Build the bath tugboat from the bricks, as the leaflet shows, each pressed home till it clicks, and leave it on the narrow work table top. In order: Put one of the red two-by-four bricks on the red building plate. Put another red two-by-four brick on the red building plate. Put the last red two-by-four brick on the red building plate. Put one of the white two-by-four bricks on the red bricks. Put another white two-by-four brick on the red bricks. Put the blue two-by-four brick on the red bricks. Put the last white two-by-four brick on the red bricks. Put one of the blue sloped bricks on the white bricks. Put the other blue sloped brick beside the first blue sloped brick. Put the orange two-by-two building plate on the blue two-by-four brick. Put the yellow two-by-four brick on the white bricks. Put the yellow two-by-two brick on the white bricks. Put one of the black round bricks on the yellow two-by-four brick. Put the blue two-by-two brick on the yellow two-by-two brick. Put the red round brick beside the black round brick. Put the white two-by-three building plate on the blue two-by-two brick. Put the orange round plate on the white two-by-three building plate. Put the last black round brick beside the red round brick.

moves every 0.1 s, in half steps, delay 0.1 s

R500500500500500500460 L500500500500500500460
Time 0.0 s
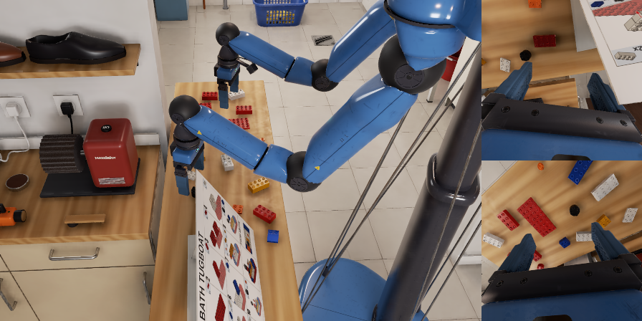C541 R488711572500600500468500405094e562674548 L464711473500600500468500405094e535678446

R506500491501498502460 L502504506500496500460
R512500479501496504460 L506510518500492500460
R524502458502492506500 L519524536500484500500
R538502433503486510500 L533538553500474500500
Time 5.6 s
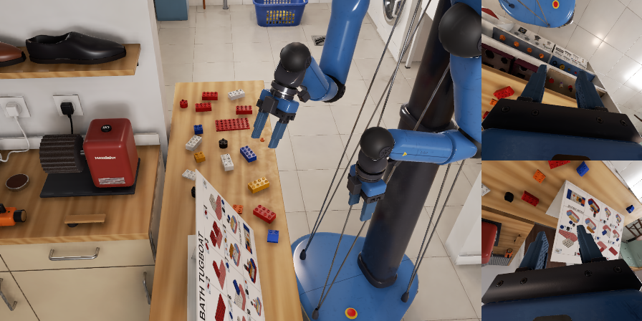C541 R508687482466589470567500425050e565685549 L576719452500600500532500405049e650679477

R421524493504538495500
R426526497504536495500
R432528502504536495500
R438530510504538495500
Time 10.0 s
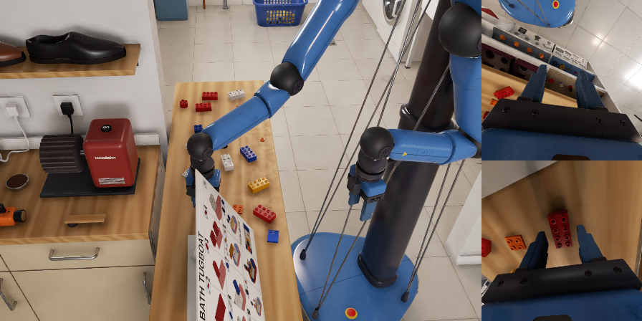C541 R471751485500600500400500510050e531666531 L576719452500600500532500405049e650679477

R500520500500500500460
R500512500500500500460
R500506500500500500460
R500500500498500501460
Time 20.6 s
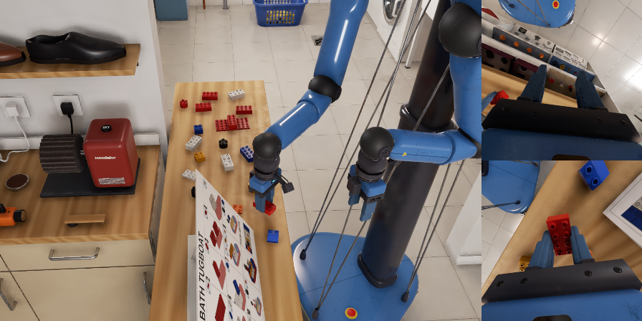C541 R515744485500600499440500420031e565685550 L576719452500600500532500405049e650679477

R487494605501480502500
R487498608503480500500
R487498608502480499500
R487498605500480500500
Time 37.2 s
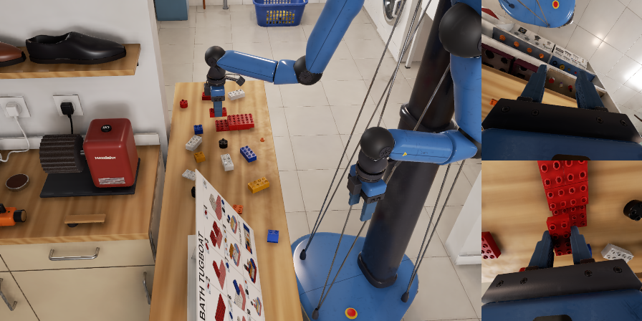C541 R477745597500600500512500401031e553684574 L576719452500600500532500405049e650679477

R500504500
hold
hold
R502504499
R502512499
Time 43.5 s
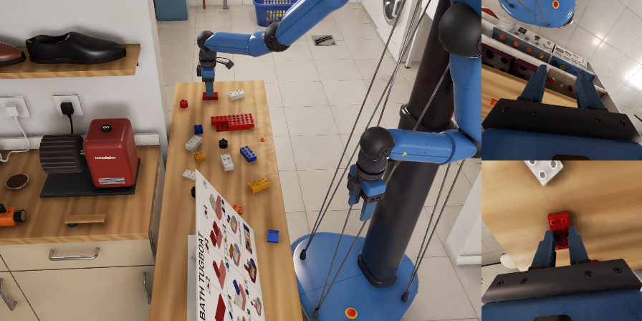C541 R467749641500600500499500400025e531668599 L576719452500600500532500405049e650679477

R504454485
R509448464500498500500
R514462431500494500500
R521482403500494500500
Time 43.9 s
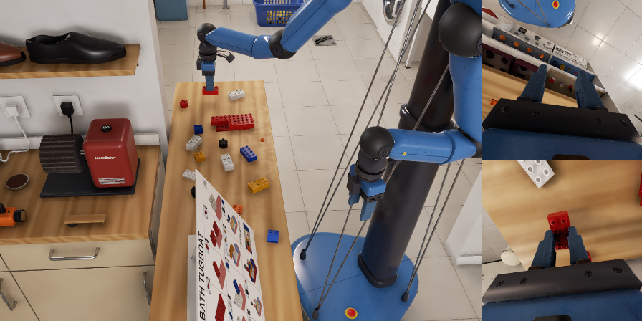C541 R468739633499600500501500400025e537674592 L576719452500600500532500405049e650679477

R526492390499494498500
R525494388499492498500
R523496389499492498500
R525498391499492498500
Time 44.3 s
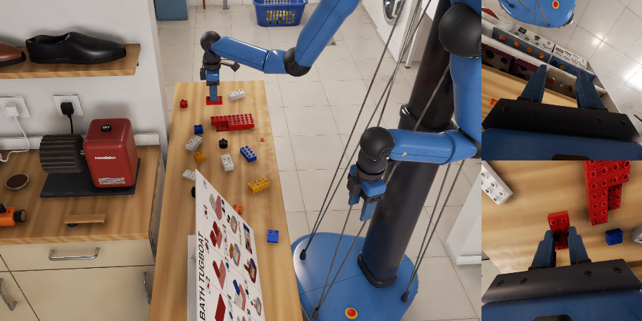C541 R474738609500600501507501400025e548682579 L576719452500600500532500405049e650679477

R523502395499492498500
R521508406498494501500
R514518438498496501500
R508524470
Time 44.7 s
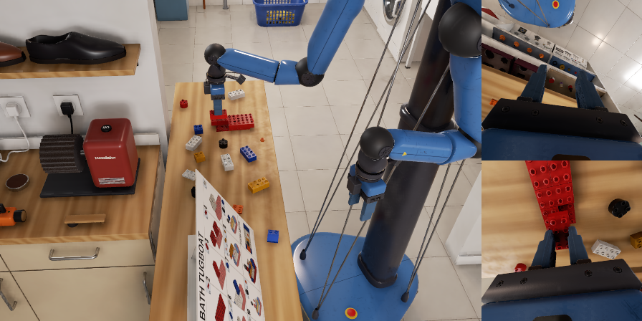C541 R478739590500600501511501401025e556685572 L576719452500600500532500405049e650679477

R502516489
R499506498
hold
hold
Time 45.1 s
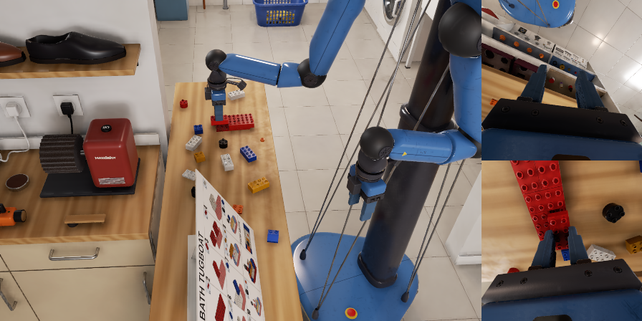C541 R478742588500600500512500401025e556685571 L576719452500600500532500405049e650679477

R502510499
R502522499
R501524502
R502518506
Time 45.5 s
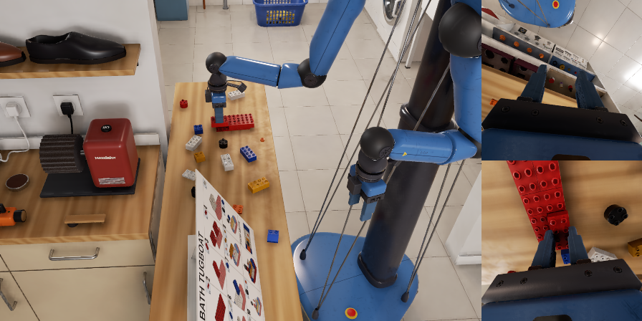C541 R478745588500600500512500401025e556685571 L576719452500600500532500405049e650679477

R502512503
R501508502
R500504500
R500502500
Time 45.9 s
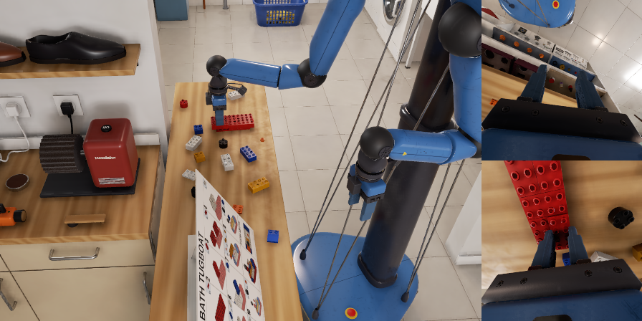C541 R478748589500600500512500401025e556685571 L576719452500600500532500405049e650679477

R500502500
R500502500500500500510
R500502500500500500507
hold
hold
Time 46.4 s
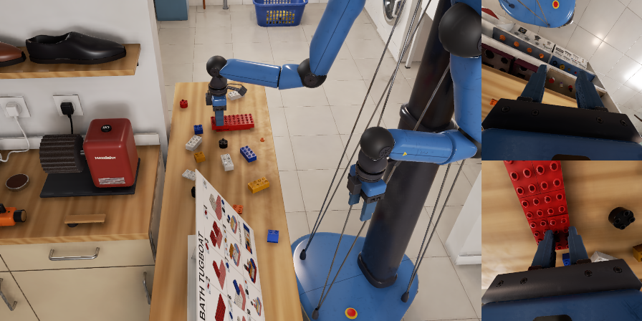C541 R478748589500600500512500401025e556685571 L576719452500600500532500405049e650679477

hold
hold
R500496500
R500488500
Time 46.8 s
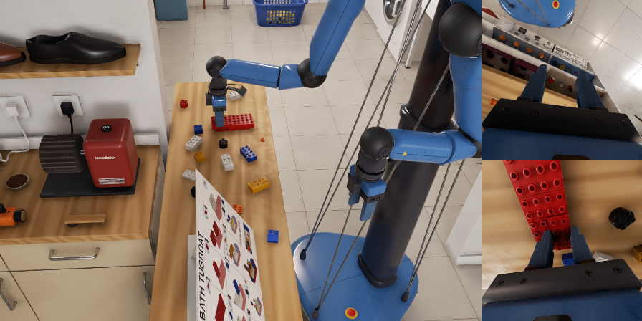C541 R478748589500600500512500401032e556685571 L576719452500600500532500405049e650679477

R500480500500500500481
hold
R500498500
R500506500
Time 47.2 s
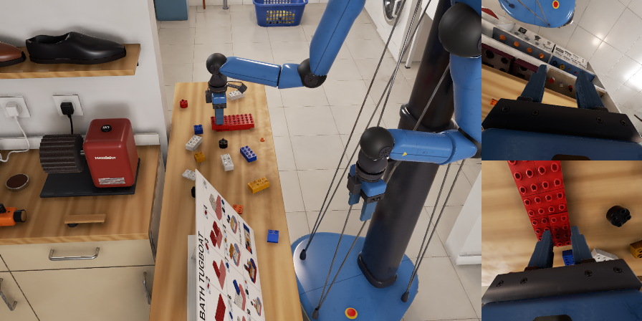C541 R478746589500600500512500401019e556685571 L576719452500600500532500405049e650679477

R500510500
R500520500
R500530500
R503526500
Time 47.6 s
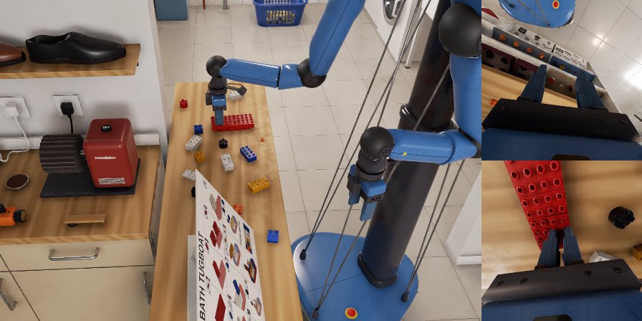C541 R478748589500600500512500401013e556685572 L576719452500600500532500405049e650679477

hold
hold
hold
R503506500
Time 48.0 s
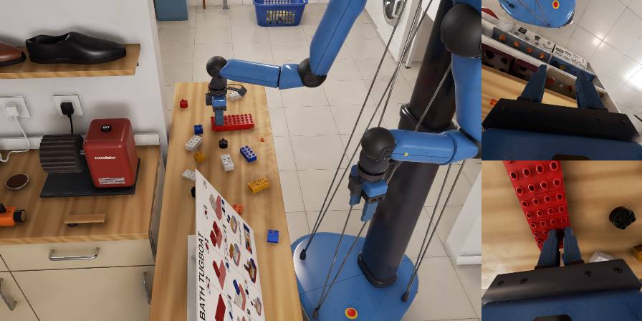C541 R478748589500600500512500401013e556685572 L576720452500600500532500405049e650679477

R503490500
R503478508500498500500
R506474518500496500537
R513480542500492500500
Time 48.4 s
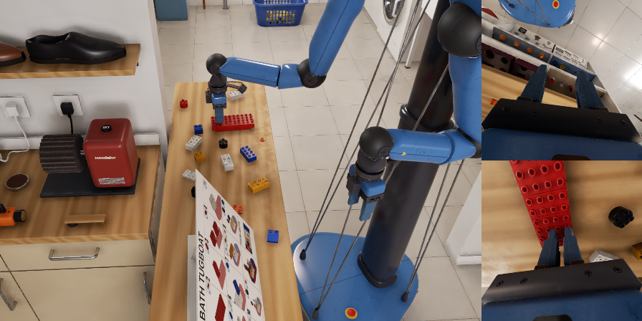C541 R479745591500600500513500401013e557685572 L576719452500600500532500405049e649679477

R520488569500488500500
R525494588500486500500
R526500597500484500500
R527504599500482500500
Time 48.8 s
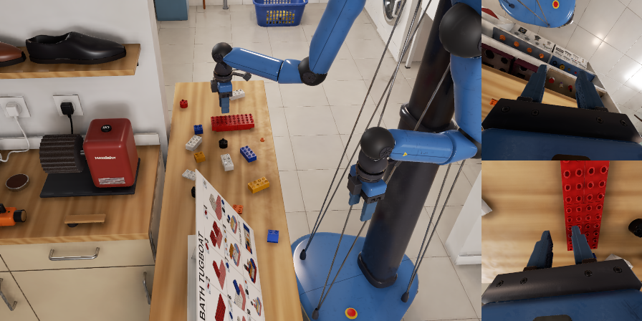C541 R484743609500600499524499403048e557685576 L576719452500600500532500405049e650679477

R527504599502482499500
R526502597503482500500
R528500596503482500500
R527502592502484499500
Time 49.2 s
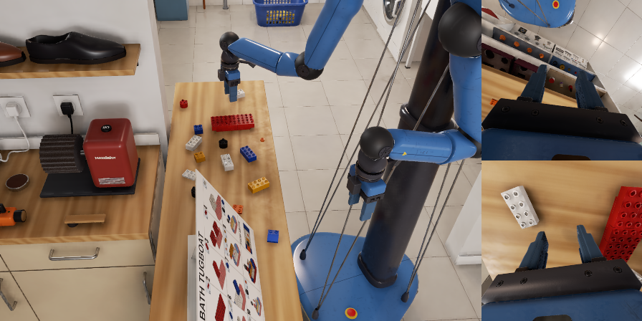C541 R490744631500600500537500407050e555683583 L576719452500600500532500405049e650679477

R521504581500486500500
R515510555500490500500
R510512530502494499500
R504506512
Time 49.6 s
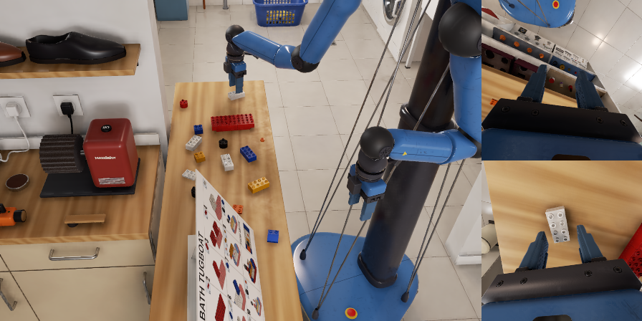C541 R494746644500600499544499410050e553681590 L576719452500600500532500405049e650679477

hold
hold
hold
R500514500
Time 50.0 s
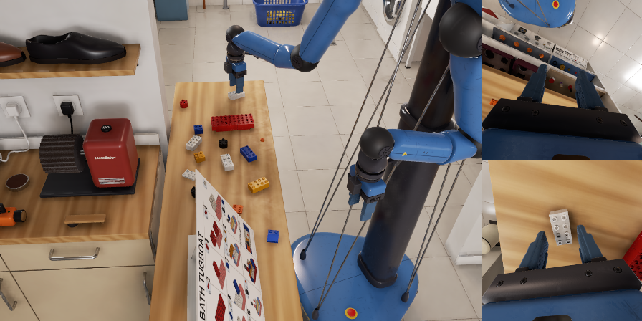C541 R494746644500600500545500410050e553681590 L576719452500600500532500405049e650679477

R500530500
R500534500
R499530498501500502460
R499518498501500502460
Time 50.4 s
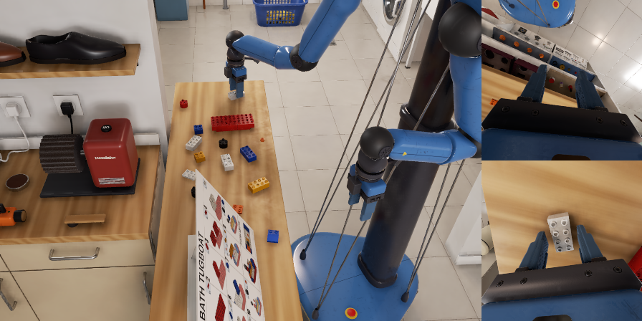C541 R494753644500600500545500410050e552681590 L576719452500600500532500405049e650679477

R502506499500500500460
hold
R500500500500500500463
hold
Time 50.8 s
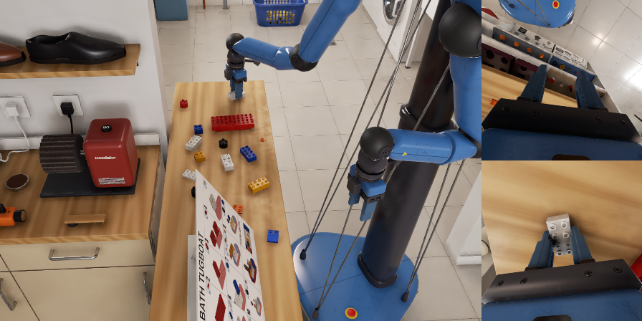C541 R494754644500600500545500410031e552681590 L576719452500600500532500405049e650679477

hold
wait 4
R500488500
R500474500
R499456491500502500500
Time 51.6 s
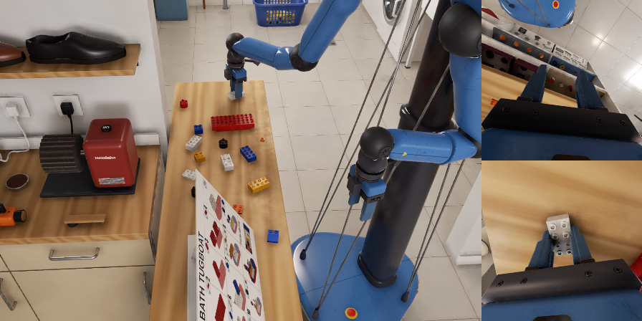C541 R494752644500600500545500410031e552681590 L576719452500600500532500405049e650679477

R498448477500504500500
R492460444500512500500
R486478416499518498500
R483490401499520498500
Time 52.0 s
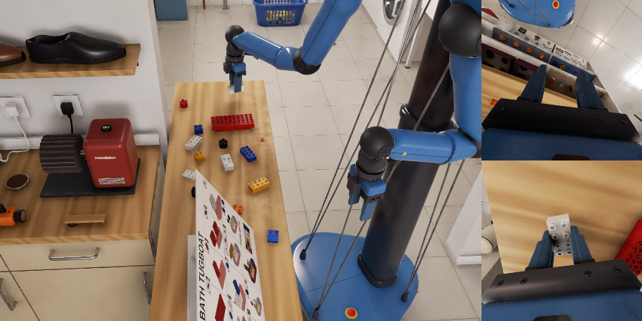C541 R493743635500600501538501408031e556683584 L576719452500600500532500405049e650679477

R480492398498522501500
R482494400498522501500
R483496401498522501500
R484502406497520500500
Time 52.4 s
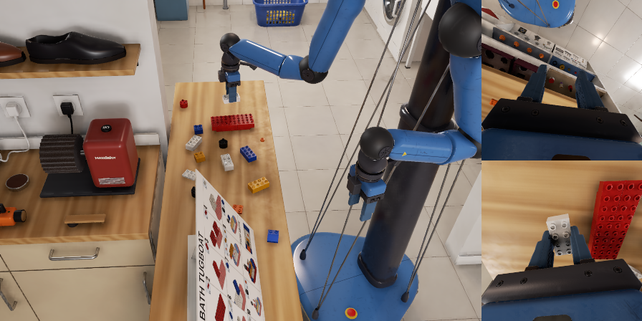C541 R488741613500600501523501403031e560686575 L576719452500600500532500405049e650679477

R487510418497518500500
R491518447500512500500
R495522476
R498514494
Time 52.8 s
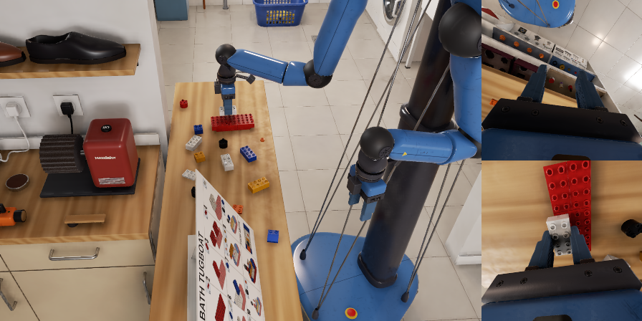C541 R486744598500600501512501401031e561686572 L576719452500600500532500405049e650679477

R500504500498500501500
hold
hold
R502502499
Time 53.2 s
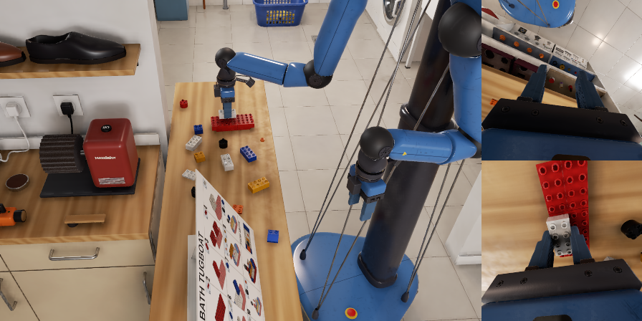C541 R486745598500600500512500401031e561686572 L576719452500600500532500405049e650679477

hold
R502504499
R500506500
R500510500
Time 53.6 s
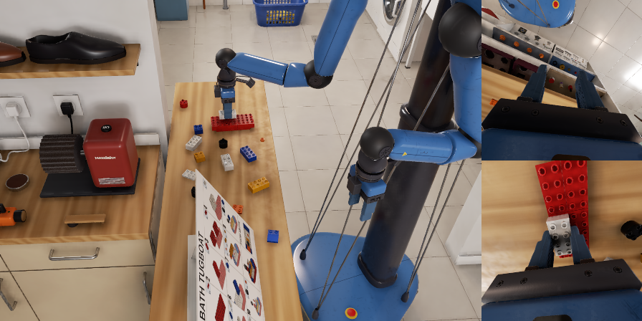C541 R486746598500600500512500401031e562686572 L576719452500600500532500405049e650679477

R500512500
R500522500
R500530500
R500516500
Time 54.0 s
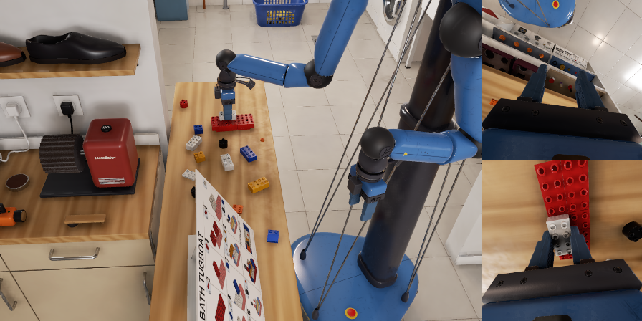C541 R486747598499600500512500401031e561686572 L577719452500600500532500405049e650679477

R501502502
R500500500
hold
hold
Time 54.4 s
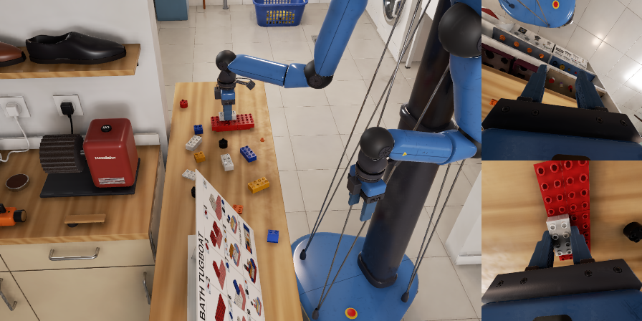C541 R485747598499600500512500401031e562686572 L576719452500600500532500405049e649679477

hold
R503500500499500498513
hold
hold
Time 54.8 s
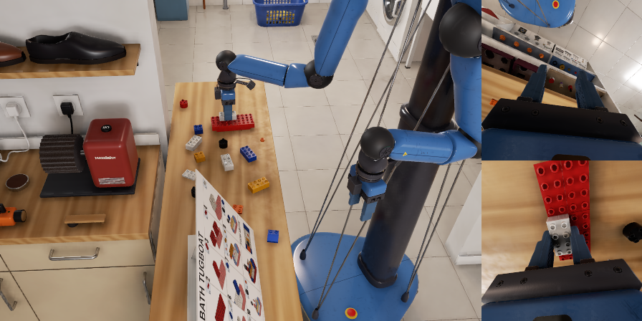C541 R486747598500600500512500401031e562686572 L576719452500600500532500405049e650679477

hold
hold
hold
R502490499
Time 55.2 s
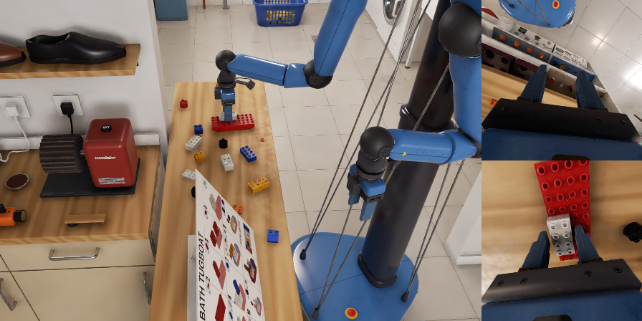C541 R486748598500600500512500401044e562686572 L576719452500600500532500405049e650679477

R500478500
R499464498
R500452497
R500452476500500500538
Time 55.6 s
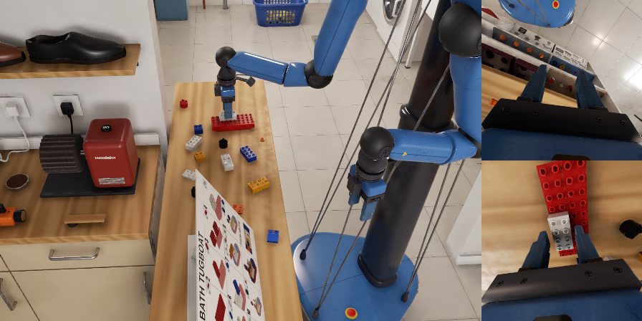C541 R486741598500600500512500401044e562686572 L576719452500600500532500405049e650679477

R500464438500496500500
R501484410502494499500
R500500398500492500500
R503516394500492500500
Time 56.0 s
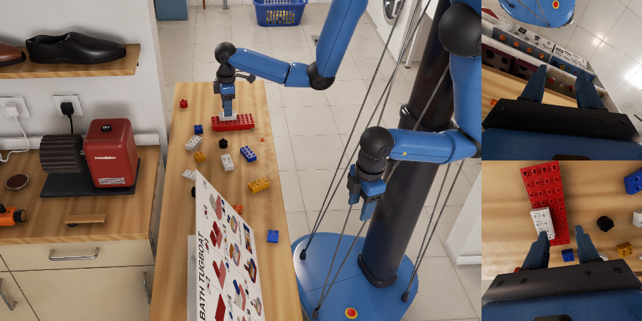C541 R486735583500600501515501401058e564687568 L576719452500600500532500405049e650679477

R501526396499492498500
R499530397497494500500
R499530397498494501500
R500526398498492501500
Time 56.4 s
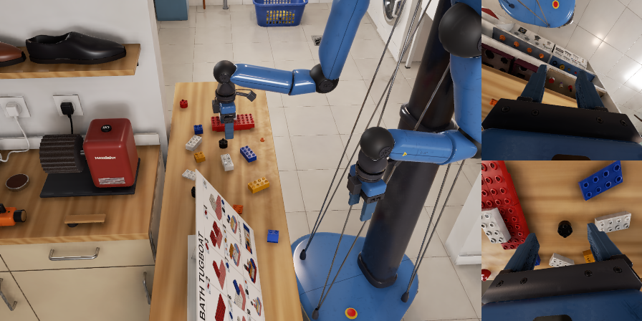C541 R486741560500600501520501402082e565687565 L576719452500600500532500405049e650679477

R501520403498492501500
R501518423498494501500
R500514448
R498510474
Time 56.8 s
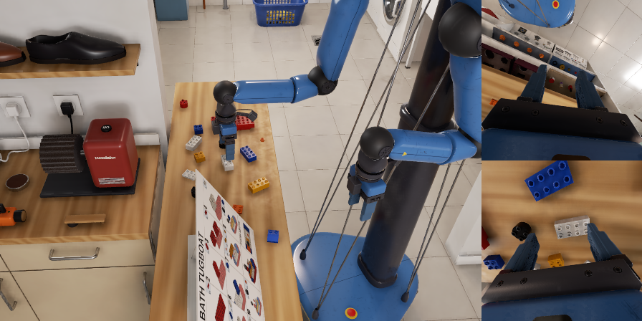C541 R486745541500600501525501403082e563687562 L576719452500600500532500405049e650679477

hold
R499500498
hold
hold
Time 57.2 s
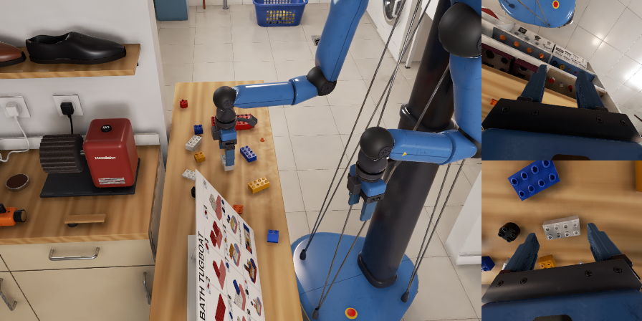C541 R486746539500600500525500403082e563686562 L576719452500600500532500405049e650679477

R502514499
R502528499
R501532502
R500530500500500500460
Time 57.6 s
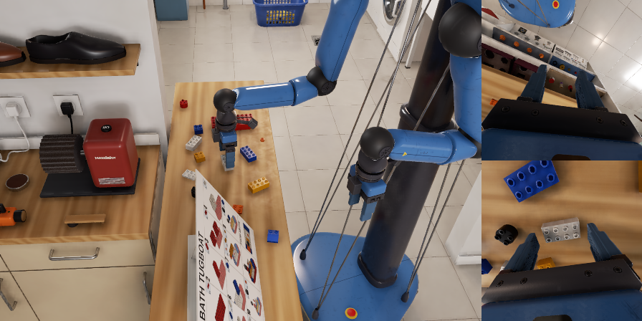C541 R486750539500600500525500403082e563686562 L576719452500600500532500405049e650679477

R500520500500500500460
R500506500500500500460
R500500500
hold
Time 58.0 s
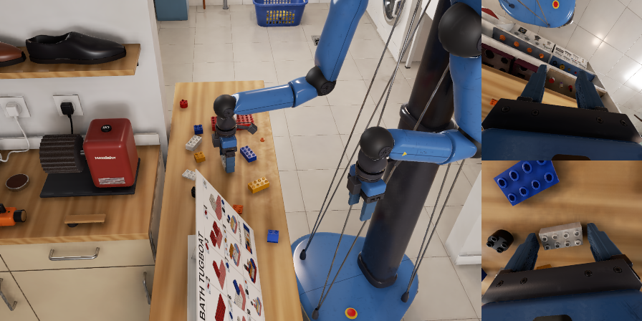C541 R486754539500600500525500403078e562686562 L576719452500600500532500405049e650679477

R500500500500500500460
R500500500500500500490
R500500500500500500490
R500500500500498500490
hold
